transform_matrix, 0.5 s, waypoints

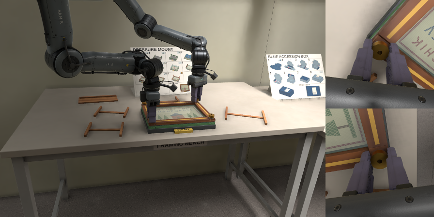R 294 -30 63, 1 0 -100, 25 -97 0, 24. L 498 234 64, 0 0 -100, -71 -70 0, 24. Base. Camera 371 -981 485, -3 93 -37, 100 4 3
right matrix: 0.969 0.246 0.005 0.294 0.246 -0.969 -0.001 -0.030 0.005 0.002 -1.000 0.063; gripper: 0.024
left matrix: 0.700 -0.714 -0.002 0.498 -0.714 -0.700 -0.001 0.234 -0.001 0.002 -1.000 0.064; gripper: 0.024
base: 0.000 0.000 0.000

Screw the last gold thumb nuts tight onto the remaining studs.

right matrix: 0.967 0.254 -0.004 0.294 0.254 -0.967 0.000 -0.030 -0.003 -0.001 -1.000 0.063; gripper: 0.038
left matrix: 0.700 -0.714 -0.002 0.498 -0.714 -0.700 -0.001 0.235 -0.001 0.002 -1.000 0.064; gripper: 0.038
